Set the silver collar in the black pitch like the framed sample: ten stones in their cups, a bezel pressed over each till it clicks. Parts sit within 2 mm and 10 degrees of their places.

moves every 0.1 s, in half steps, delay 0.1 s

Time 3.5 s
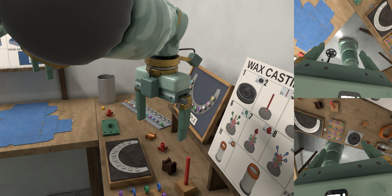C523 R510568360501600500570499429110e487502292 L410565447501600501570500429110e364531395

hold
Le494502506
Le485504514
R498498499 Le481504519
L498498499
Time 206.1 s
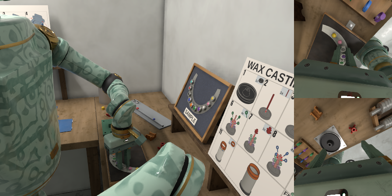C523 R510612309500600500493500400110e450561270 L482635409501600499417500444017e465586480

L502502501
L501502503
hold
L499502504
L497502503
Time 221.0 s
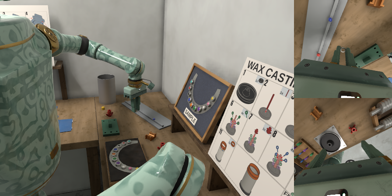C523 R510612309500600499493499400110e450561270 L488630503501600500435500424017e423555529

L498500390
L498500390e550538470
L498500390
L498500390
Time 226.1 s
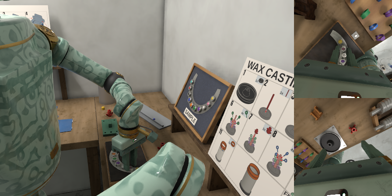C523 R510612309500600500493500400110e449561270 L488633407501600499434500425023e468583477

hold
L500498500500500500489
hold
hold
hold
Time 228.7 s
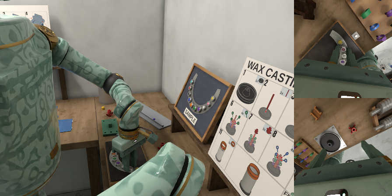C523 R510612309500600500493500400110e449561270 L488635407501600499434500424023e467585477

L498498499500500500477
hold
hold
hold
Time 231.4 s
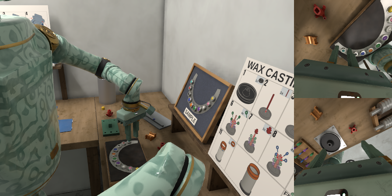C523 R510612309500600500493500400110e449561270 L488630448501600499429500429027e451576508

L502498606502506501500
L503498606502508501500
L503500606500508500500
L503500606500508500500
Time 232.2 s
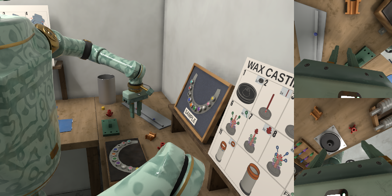C523 R510612309500600500493500400110e449561270 L489630495500600499421499439027e427559527

L505500607500510500500
L506500605501510498500
L504498604503508499500
L502498606502506501500
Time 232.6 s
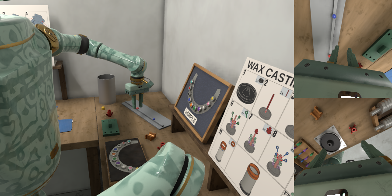C523 R510612309500600500493500400110e449561270 L490630518500600499417500445027e422554530

L500498605500504500500
L497498606
L491500604
L486504603503496499500
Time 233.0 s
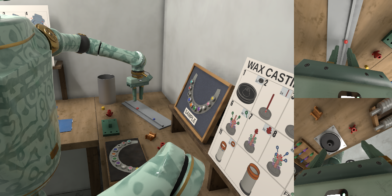C523 R510612309500600500493500400110e449561270 L490630542500600499416499447027e422553530

L481512597503490499500
L475522589502486501500
L478530567500486500500
L485534539502490501500
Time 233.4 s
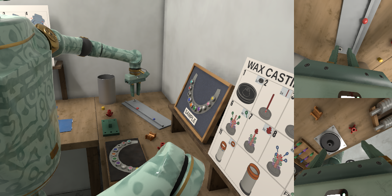C523 R510612309500600500493500400110e449561270 L485633563500600499420499440027e424556529

L492528518502494501500
hold
hold
hold
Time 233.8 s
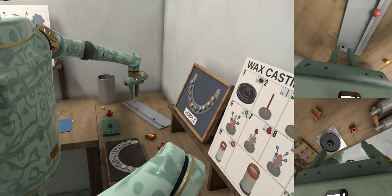C523 R510612309500600499493500400110e449561270 L484638566500600499422499437027e427560527

hold
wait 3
L501500498
hold
hold
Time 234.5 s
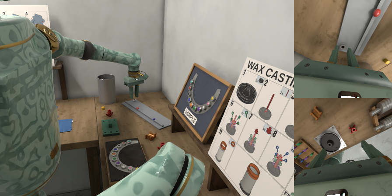C523 R510612309500600499493500400110e450561270 L484638566500600499422500437027e427560527

hold
L498508499
L498516499
L499518502
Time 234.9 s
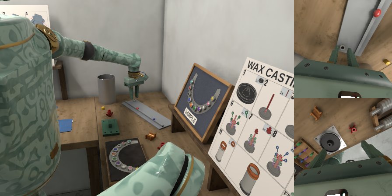C523 R510612309500600499493500400110e450561270 L484639566500600499422499437027e428560527

L499516502
L501510498
L500504500
hold
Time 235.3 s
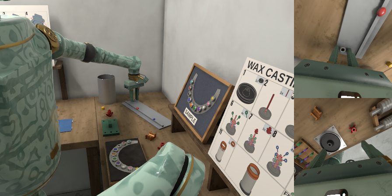C523 R510612309500600499493500400110e450561270 L484642566500600499422499437027e429563526

hold
L500500500500500500473
hold
hold
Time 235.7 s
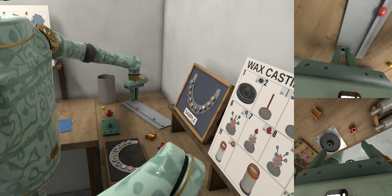C523 R510612309500600499493499400110e450561270 L484642566500600499422499437017e429563526

L498498499
hold
L500494500
L500486500
L500470500
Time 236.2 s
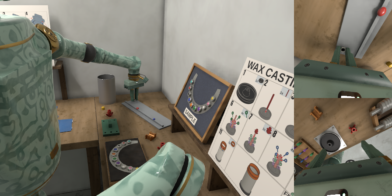C523 R510612309500600499493499400110e450561270 L484642566500600499422499437017e429563526

L498462499
L498474499
hold
L500498500
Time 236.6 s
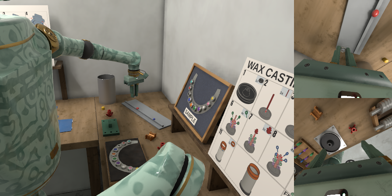C523 R510612309500600499493500400110e450561270 L484636566500600499422500437017e427559528

hold
L501496498
L507482485501502498500
L513468466500506500500
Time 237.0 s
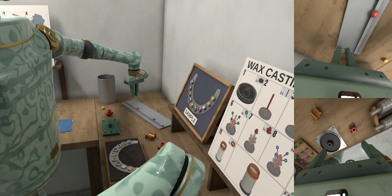C523 R510612309500600499493500400110e450561270 L484636566500600499422499437017e427559528

L518470437500510500500
L525480411500510500500
L522492398
L517498394
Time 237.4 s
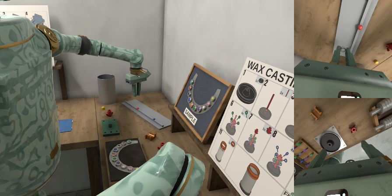C523 R510612309500600499493499400110e450561270 L488630553501600500419501442017e423554530

L512500392497496501500
L507500393498494499500
L505500392498492499500
L502500391497488501500
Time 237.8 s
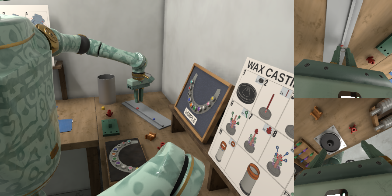C523 R510612309500600499493499400110e450561270 L492630530501600500420501440017e422553530

L500500391499486502500
L498500390500486500500
L498500390500486500500e527520488
L499500392498486499500
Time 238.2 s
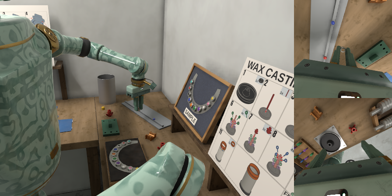C523 R510612309500600499493499400110e450561270 L492630506501600500426500433017e425557529

L499500392498486499500
L497500392497486501500
L498500390499486502500
L499500392500486500500
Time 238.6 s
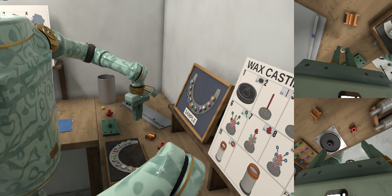C523 R510612309500600499493499400110e449561270 L492630482500600499434500425017e433564524

L501500393498488499500
L501500393498488499500
L500500391500488500500
L502500391500490500500
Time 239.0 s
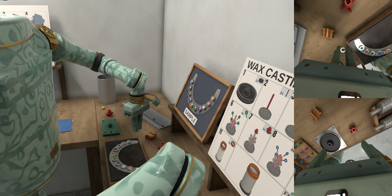C523 R510612309500600499493499400110e449561270 L492630458501600499441500419017e445572514

L503498392500490500500
L503498392498490499500
L501500393498490499500e552522418
L501500393498490499500e547520414
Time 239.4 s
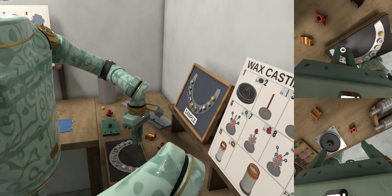C523 R510612309500600499493499400110e449561270 L493630434501600500448500415017e459577499

L504500398498490499500e542512415
L502502408500492500500e534508421
L501508433500494500500e520510439
L501512458498496499500e506512462
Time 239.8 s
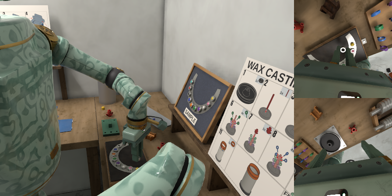C523 R510612309500600499493499400110e450561270 L494630412500600500454500411017e469580480

L500508481
hold
hold
hold
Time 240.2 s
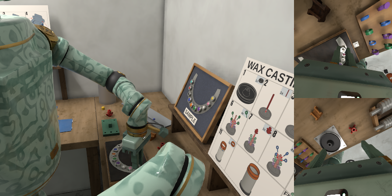C523 R510612309500600499493499400110e450561270 L494632406501600499456500410017e470582475

hold
hold
hold
L497500501
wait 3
L498504499
L498510499
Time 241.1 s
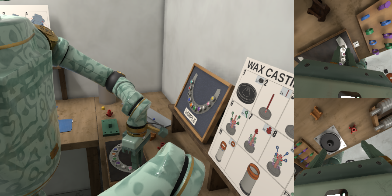C523 R510612309500600500493500400110e450561270 L494632406501600499456499410017e470582475

L500512500
L500508500
L497504501
L495502503
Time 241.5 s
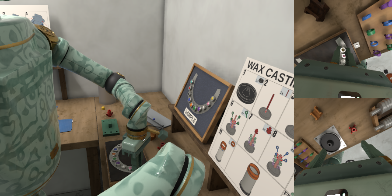C523 R510612309500600500493500400110e450561270 L494634406501600499456499410017e469583475

L496500501
L496500499502500501500
L499500497
L501500498
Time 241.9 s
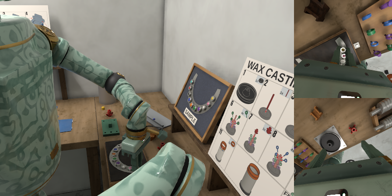C523 R510612309500600499493500400110e450561270 L494635406501600500456500410017e469583475

L502500501
L501500503
L501500504
L498500506
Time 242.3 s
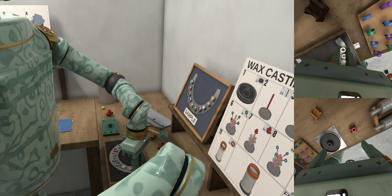C523 R510612309500600500493500400110e450561270 L494635406501600500456500410017e469583475

L497500503
L495500503
L496502501
L498504499
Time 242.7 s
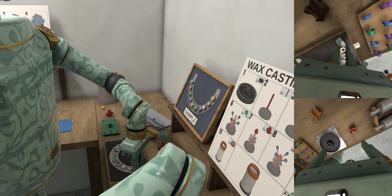C523 R510613309500600500493500400110e449561270 L494635406501600499456500410017e469583475

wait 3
L497502501
L498500499
hold
L498502499
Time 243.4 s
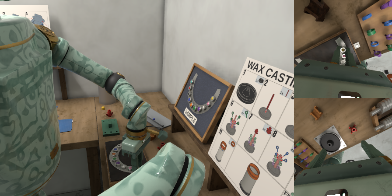C523 R510612309500600500493500400110e450561270 L494635406501600500456500410017e469583475

L500502500
L502502501
L501502503
hold
L497502503
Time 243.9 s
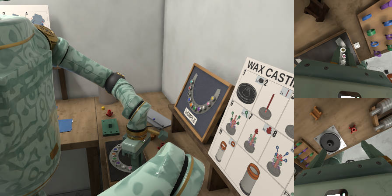C523 R510612309500600500493500400110e450561270 L494635406501600500456500410017e469583475

hold
L496502501
L496502499
L497502497
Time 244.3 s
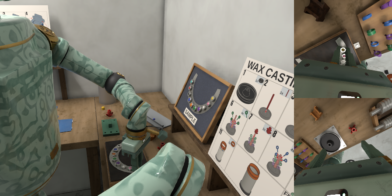C523 R510612309500600500493500400110e449561270 L494635406501600500456500410017e469583475

L499502497
L501502498
L502502501
L501502503
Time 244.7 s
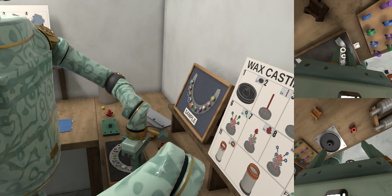C523 R510612309500600499493500400110e450561270 L494635406501600500456500410017e469583474

L501502504
L498502506
L494502504
L497504501
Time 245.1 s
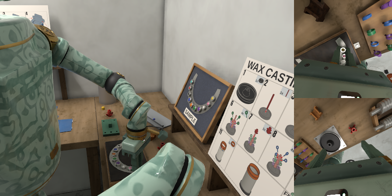C523 R510612309500600500493500400110e449561270 L494635406501600499456500410017e469583475

L498506499
hold
hold
L500504500
L503500499
